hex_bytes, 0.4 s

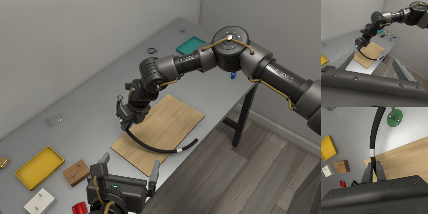R -166 807 604, -42 91 -1, 71 33 62, 11. L -93 553 309, 16 39 91, 98 1 -18, 110. Camera 1688, -3 76 65, 100 4 0

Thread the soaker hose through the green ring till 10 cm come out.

85C86B7FF7FA7E9815FFF800800800800800800000
